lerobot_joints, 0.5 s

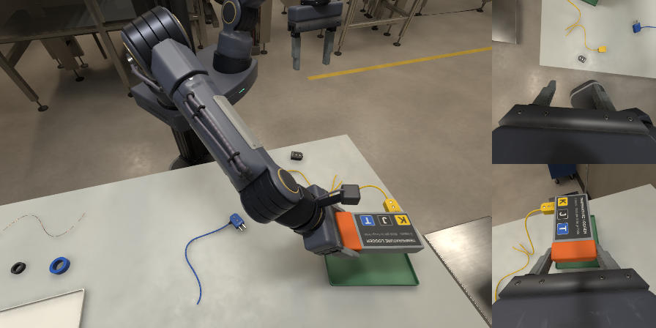R joints 14 55 -7 52 35 47 99, 737 -288 112, 55 46 -69, 64 -77 1, 79. L joints -5 35 47 85 136 -74 22, 474 -13 266, 22 -14 -97, -58 -82 -1, 70. Torso joints 475. Camera 705 -552 575, -40 47 -79, 78 63 -2
{"right_j1.pos": 13.6, "right_j2.pos": 54.7, "right_j3.pos": -6.5, "right_j4.pos": 52.3, "right_j5.pos": 35.1, "right_j6.pos": 47.4, "right_j7.pos": 99.2, "right_grip.pos": 72, "left_j1.pos": -5.1, "left_j2.pos": 34.8, "left_j3.pos": 46.7, "left_j4.pos": 84.9, "left_j5.pos": 136.2, "left_j6.pos": -74.5, "left_j7.pos": 22.5, "left_grip.pos": 64, "t1.pos": 474.9}

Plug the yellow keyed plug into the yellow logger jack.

{"right_j1.pos": 15.1, "right_j2.pos": 61.6, "right_j3.pos": -5.3, "right_j4.pos": 47.3, "right_j5.pos": 36.1, "right_j6.pos": 45.7, "right_j7.pos": 97.1, "right_grip.pos": 62, "left_j1.pos": -5.1, "left_j2.pos": 34.8, "left_j3.pos": 46.7, "left_j4.pos": 84.9, "left_j5.pos": 136.1, "left_j6.pos": -74.5, "left_j7.pos": 22.5, "left_grip.pos": 64, "t1.pos": 475.1}
